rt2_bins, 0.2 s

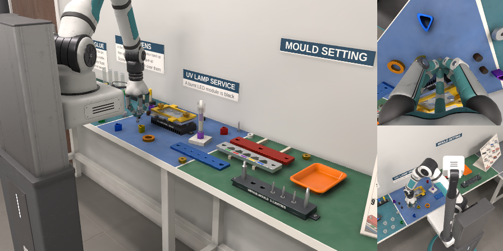R 447 224 64, 0 0 -100, 100 0 0, 2, tips 0 -10 146, 9 -3 146, 6 7 146, -5 7 146, -9 -4 146. Base. Camera -470 -1050 633, 64 67 -37, 72 -69 1

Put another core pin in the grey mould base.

0 128 123 155 128 128 128 255 128 128 128 128 128 128 128 128 128 128 128 128 128 128 128 128 128 128
